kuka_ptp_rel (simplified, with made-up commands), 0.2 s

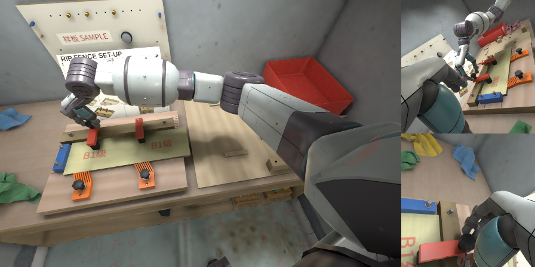R joints 79 19 -72 92 47 -68 29, 728 144 131, 0 -3 -100, 77 64 -2, 35, tips 21 32 152, 34 88 154, 9 86 154. L joints 84 77 -74 79 144 -74 -87, 636 510 242, 9 -33 -94, -22 91 -34, 119, tips 21 14 152, 30 -130 154, 6 -130 154. Torso joints 528. Base. Head -27 54. Camera 144 -35 654, 53 -27 -81, -46 -89 0

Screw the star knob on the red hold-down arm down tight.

R: PTP_REL {A1 1.39, A2 0.71, A3 -0.35, A4 -4.11, A5 14.76, A6 5.25, A7 -23.06}
R: GRIP(37.2)
R: SET_thumb({thumb_x 1.0, thumb_y -0.8, thumb_z 1.2})
R: SET_index({index_x -0.2, index_y -0.5, index_z 1.1})
R: SET_middle({middle_x 0.0, middle_y 0.0, middle_z 1.0})
L: PTP_REL {A1 -0.01, A2 0.02, A3 -0.04, A4 0.27, A5 -0.13, A6 0.19, A7 0.19}
